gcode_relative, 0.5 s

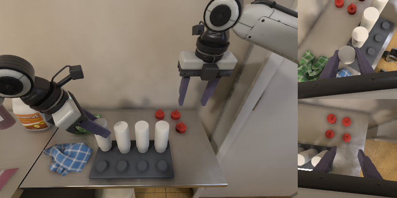R 514 -143 1098, 17 0 -99, -1 -100 0, 64. L 454 152 1033, 29 -36 -88, -78 -63 0, 45. Base. Head 0 37. Camera 157 0 1377, 80 0 -60, 0 -100 0

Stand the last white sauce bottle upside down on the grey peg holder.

T2 G91 G1 X0.4 Y-0.3 Z-13.4 A0.0 B0.0 C0.5 S38.6
